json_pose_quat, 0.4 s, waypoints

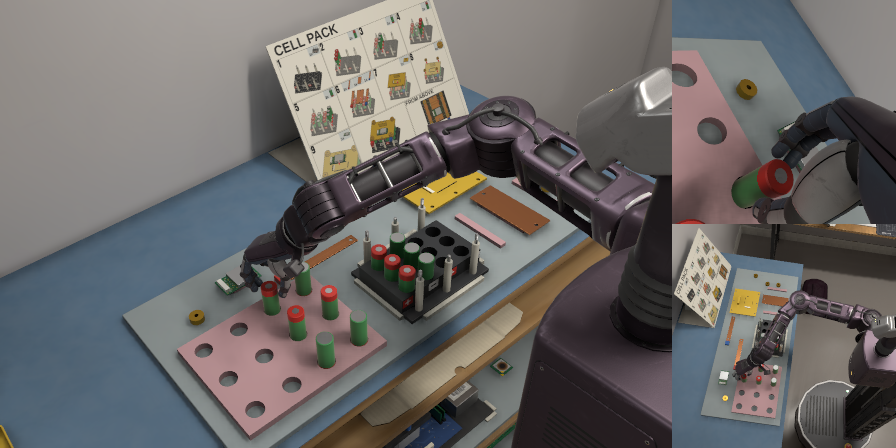R 586 43 933, 0 0 -100, 92 40 0, 33, tips 12 17 104, 20 62 105, 5 62 105, -8 34 56, -18 33 50. Base. Camera -83 443 1708, 59 -48 -65, -66 -75 -4
{"arm": {"position": [0.586, 0.043, 0.933], "rotation": [0.001, -0.548, -0.837, -0.001], "gripper": 0.033, "thumb": [0.012, 0.017, 0.104], "index": [0.020, 0.062, 0.105], "middle": [0.005, 0.062, 0.105], "ring": [-0.008, 0.034, 0.056], "little": [-0.018, 0.033, 0.050]}, "base": [0.000, 0.000, 0.000]}

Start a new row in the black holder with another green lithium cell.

{"arm": {"position": [0.586, 0.044, 0.934], "rotation": [0.002, -0.541, -0.841, -0.002], "gripper": 0.005, "thumb": [0.013, 0.024, 0.104], "index": [0.020, 0.058, 0.105], "middle": [0.005, 0.056, 0.105], "ring": [-0.008, 0.034, 0.055], "little": [-0.017, 0.033, 0.049]}}
